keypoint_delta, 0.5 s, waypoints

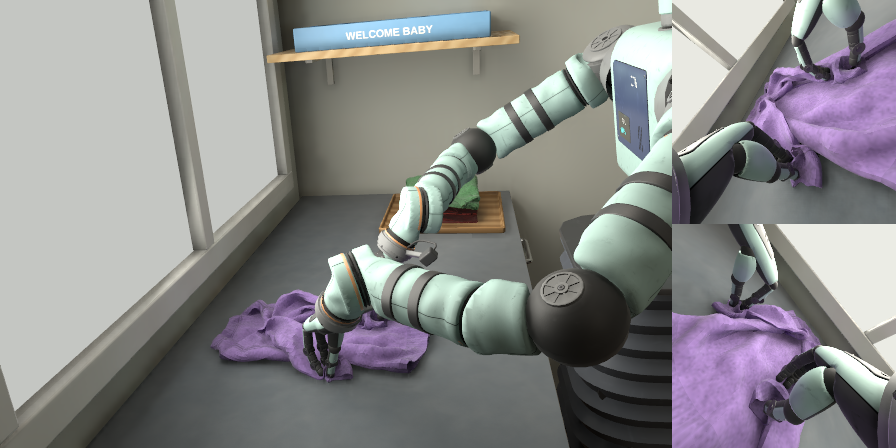R 15 484 921, 0 100 0, -100 0 -2, 26, tips 13 20 105, 18 59 105, 4 59 105. L -57 495 785, 0 100 0, 68 0 -73, 0, tips 12 -33 106, 18 -45 106, 4 -44 106. Base. Camera 1290, -3 32 95, 100 9 0

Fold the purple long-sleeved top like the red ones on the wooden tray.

R502472502504500500496500500t500500500i500500501m500500500 L504478504500500500500500500t503473489i498517493m500508496 B500500500
